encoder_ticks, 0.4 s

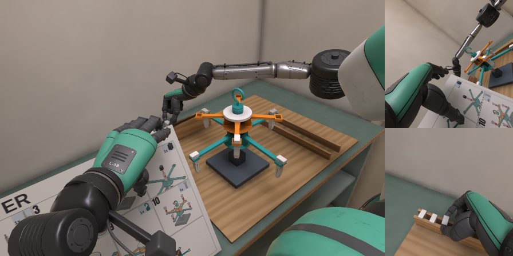R joints 106 7 -102 46 93 -42 51, 738 53 99, -1 42 -91, 100 1 0, 11, tips 15 25 124, 16 60 126, 7 44 69, -10 40 62, -21 40 56. L joints 5 49 45 136 108 -68 -34, 406 250 266, 54 -39 -74, -34 70 -62, 96, tips 15 12 123, 21 -106 124, 4 -106 125, -13 -107 122, -28 -104 102. Torso joints 184. Base. Camera 75 360 565, 70 -43 -57, -57 -82 -9
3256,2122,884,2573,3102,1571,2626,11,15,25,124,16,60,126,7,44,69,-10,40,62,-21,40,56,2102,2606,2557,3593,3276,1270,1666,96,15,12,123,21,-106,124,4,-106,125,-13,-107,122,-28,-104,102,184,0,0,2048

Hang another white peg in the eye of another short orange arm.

3318,2125,881,2579,3143,1526,2624,0,16,31,124,17,55,124,7,44,67,-10,41,60,-21,40,55,2104,2608,2558,3593,3277,1270,1668,96,15,12,123,21,-106,124,4,-106,125,-13,-107,122,-28,-104,102,184,0,0,2048
